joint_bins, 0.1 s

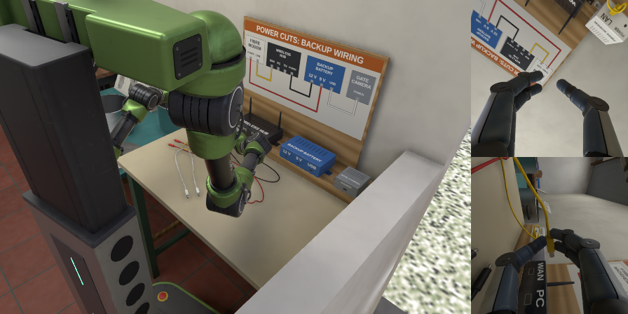R joints -14 12 77 49 -59 -73, 607 106 96, 33 94 8, -11 -4 99, 5, tips 0 -12 145, 12 9 146, -12 13 146. L joints 1 -19 141 -17 -57 -52, 532 202 282, 93 -35 -7, 26 81 -52, 21, tips 0 20 146, 12 -19 147, -12 -19 147. Torso joints 650. Base. Camera -378 -583 865, 67 43 -61, 55 -83 2

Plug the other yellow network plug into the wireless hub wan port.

128 128 128 128 128 128 0 128 128 128 128 128 128 128 128 128 128 128 128 128 128 128 43 128 128 128 128 128 128 128 128 128 128 128 128 128
